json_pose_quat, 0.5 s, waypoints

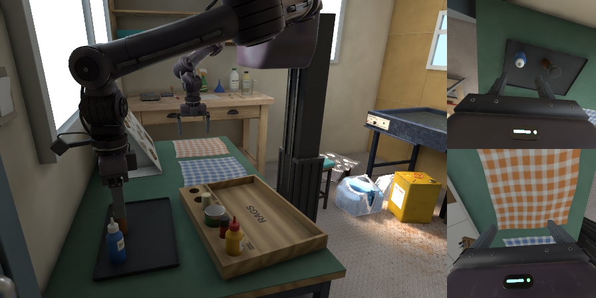R 271 -263 100, 0 0 -100, -100 6 0, 110. L 541 368 143, 0 -1 -100, 13 -99 1, 60. Base. Camera 467 934 460, -25 -90 -35, -96 27 0
{"right": {"position": [0.271, -0.263, 0.100], "rotation": [0.001, -0.687, 0.726, 0.001], "gripper": 0.110}, "left": {"position": [0.541, 0.368, 0.143], "rotation": [0.003, 0.998, 0.064, -0.002], "gripper": 0.060}, "base": [0.000, 0.000, 0.000]}

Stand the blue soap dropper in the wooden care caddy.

{"left": {"position": [0.560, 0.378, 0.143], "rotation": [0.000, 0.998, 0.063, 0.000]}}
